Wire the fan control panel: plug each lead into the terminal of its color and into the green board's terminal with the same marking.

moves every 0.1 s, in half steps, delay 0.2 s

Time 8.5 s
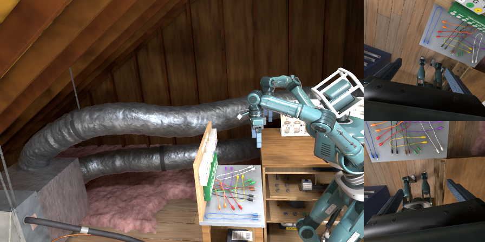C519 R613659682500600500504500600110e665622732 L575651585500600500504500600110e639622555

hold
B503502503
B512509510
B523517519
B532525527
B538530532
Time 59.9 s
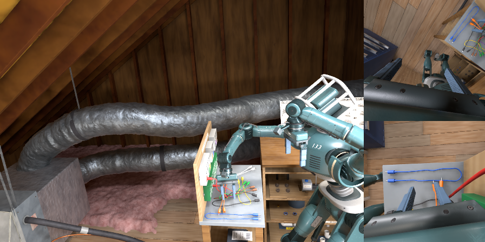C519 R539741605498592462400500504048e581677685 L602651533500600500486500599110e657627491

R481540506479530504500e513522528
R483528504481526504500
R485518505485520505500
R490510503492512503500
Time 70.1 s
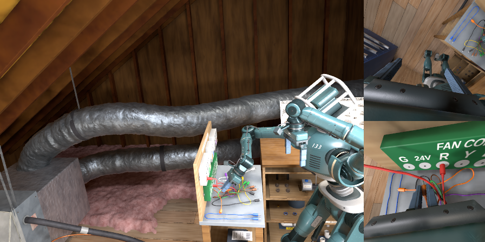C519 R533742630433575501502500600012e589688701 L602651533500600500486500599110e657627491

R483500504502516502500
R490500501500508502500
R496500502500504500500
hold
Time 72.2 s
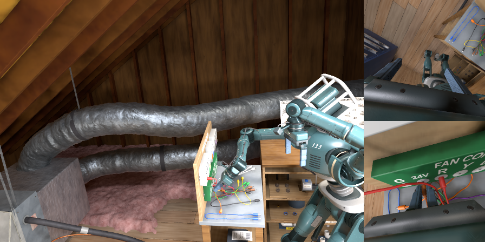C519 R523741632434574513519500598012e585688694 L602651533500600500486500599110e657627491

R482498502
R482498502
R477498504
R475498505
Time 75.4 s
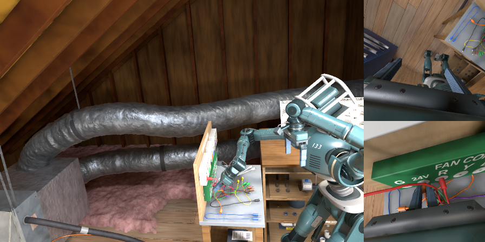C519 R522741632434573514520500598012e585689694 L602651533500600500486500599110e657627491

R483500504
R477502504
R473502505
R473500505
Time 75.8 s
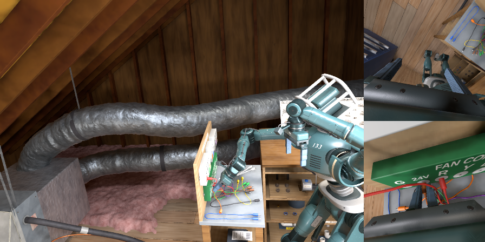C519 R522741632435574514520500598012e585689694 L602651533499600500486500599110e657627491

R469500507
R465500506
R459500508
R496504500500500500500
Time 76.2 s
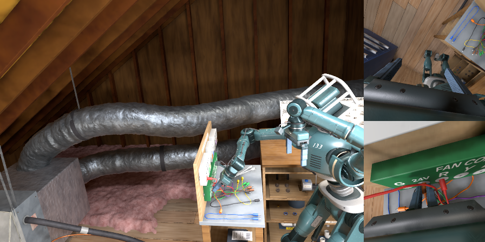C519 R522741633436575513520499598012e584689693 L603651533499600500486500599110e657627491

hold
hold
hold
hold
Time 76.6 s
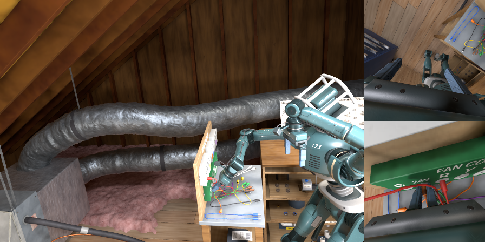C519 R521741633436575514520499598012e584689693 L602651533500600500486500599110e657627491

hold
R504504498
R508504497
hold
hold
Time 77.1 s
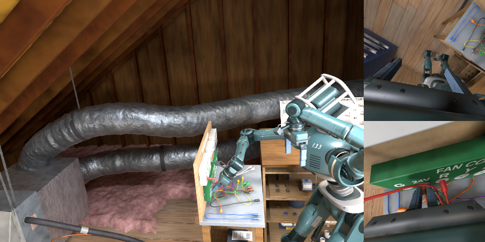C519 R521741633436575514520499598012e584689693 L602651533500600500486500599110e657627491

hold
R500500500500500500500
hold
hold
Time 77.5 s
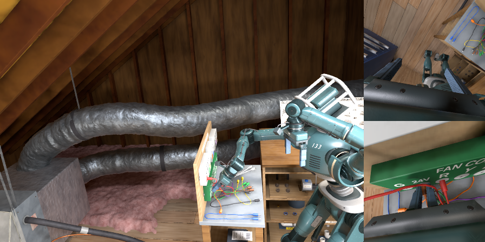C519 R521741633435575514520499598012e585689693 L602651533500600500486500599110e657627491

hold
R502500500500500500513
hold
hold
hold
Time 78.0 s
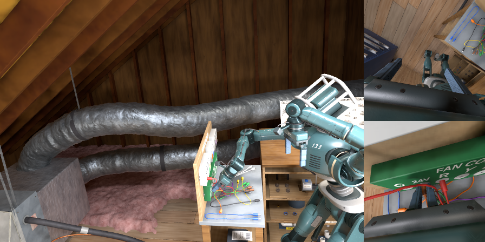C519 R521741633435575514520499598017e585689693 L602651533500600500486500599110e657627491

R502498500500498500513
R510496497500496498500
R519490494498492496500
R523482490499484494500
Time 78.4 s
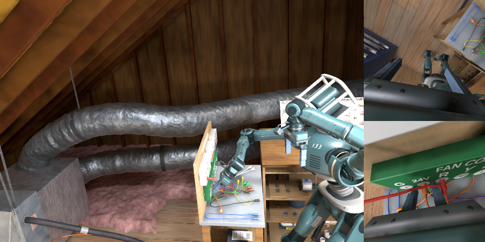C519 R522741632435575513519499598038e585689694 L602651533500600500486500599110e657627491

R528478483499476494500
R531480471499470494500
R532486461501466492500
R527494453501464492500
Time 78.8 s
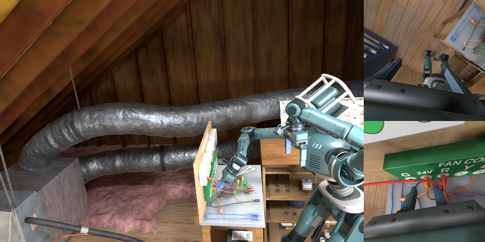C519 R527737629437578504505499600038e586688697 L602651533500600500486500599110e657627491

R520504448501464492500e495490493
R510514447501464490500
R501520448501464490500
R495528451501462492500
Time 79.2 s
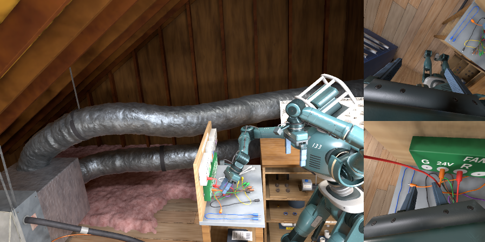C519 R533737619443581488478499598038e586686697 L602651533500600500486500599110e657627491

R488532457503462492500
R486536464505464492500
R485540468503464494500
R486540478503464494500
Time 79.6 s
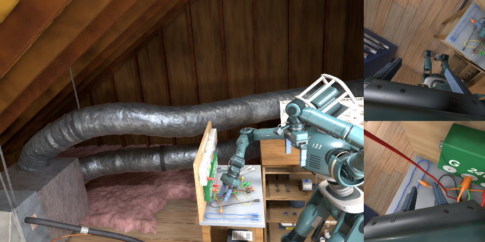C519 R531743609454586475452500588038e584687692 L602651533500600500486500599110e657627491

R489534489505468494500
R495522493504476496500
R500512498502484498500
R500506500500490500500
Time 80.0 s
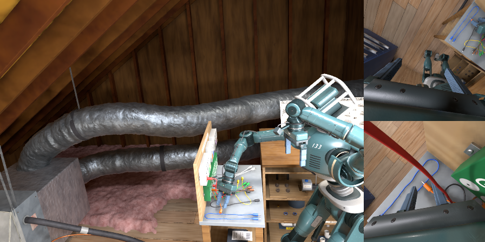C519 R528751605466588468432500573038e582690687 L602651533500600500486500599110e657627491

R500504502500496500500
hold
R500500500
hold
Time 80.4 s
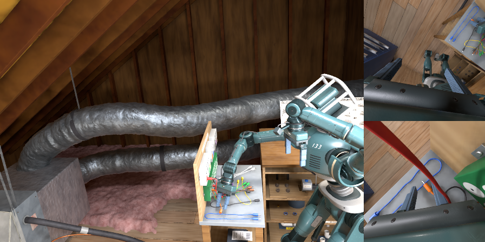C519 R528753605468589466427500569038e582691687 L602651533500600500486500599110e657627491

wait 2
R496504502500508500492
R492508501500516500500e495496489
R490510503500520500500
R490510501500520502500
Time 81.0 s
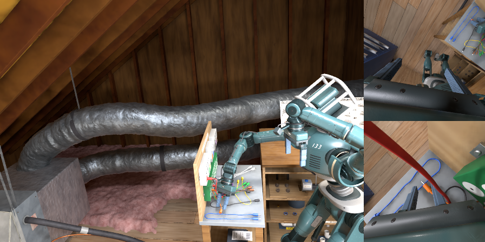C519 R528753605467589468430500572031e582691687 L602651533500600500486500599110e657627491

R496514502
R498516502500504500500
R500518502
R500516498
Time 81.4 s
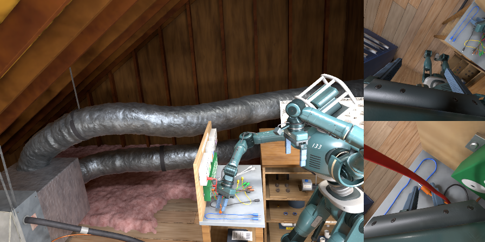C519 R526756605463588472438500579030e582692685 L602651533500600500486500599110e657627491

R502514498500498500500
R504510498500494500496
R508506501500490500500
R512502499500484500494
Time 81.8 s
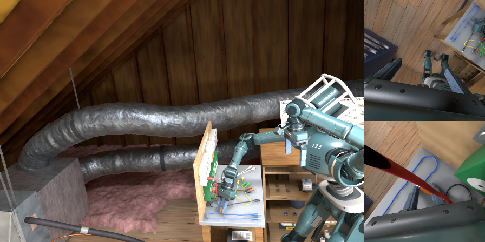C519 R526759605463588471438500578030e582693684 L602651533500600500486500599110e657627491

R516502500500478500500
R518502500500474500490
R520504500500470500490
R518504500500470500490
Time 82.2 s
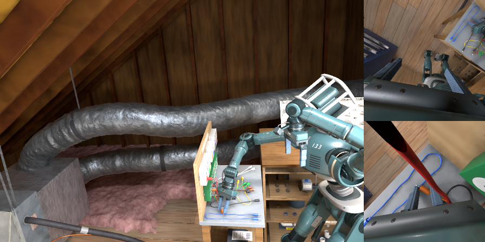C519 R529759605467588467428500569027e582694686 L602651533500600500486500599110e657627491

R510506501500476500500
R504508500500482498500
hold
R500508500
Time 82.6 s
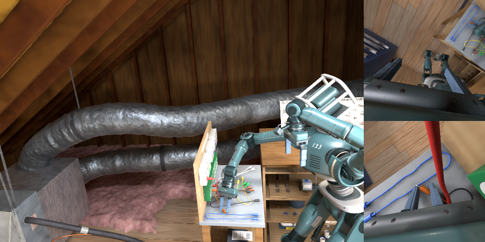C519 R532759605474588460416499554027e584694689 L602651533500600500486500599110e657627491

hold
hold
R500508500502492500510e498496498
R500508500502484500504e498494498
R498502500500474500500
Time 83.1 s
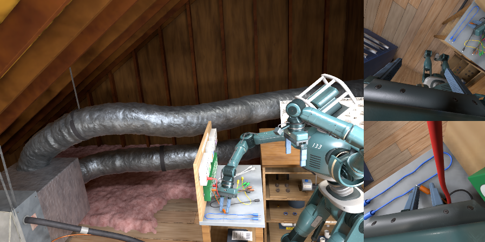C519 R532759605476588460414500551027e584694689 L602651533500600500486500599110e657627491

R498504498500466500496
R498506498500464500500
R498508498498466500500
R498508498498478500500
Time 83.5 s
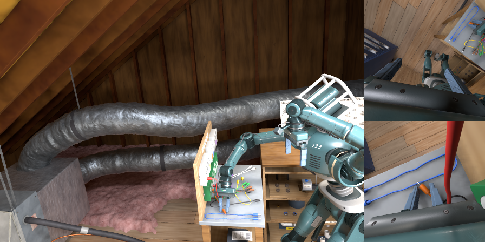C519 R532760606485589456405499532027e583694688 L602651533499600500486500599110e657627491

hold
R498508496500498500500
hold
hold
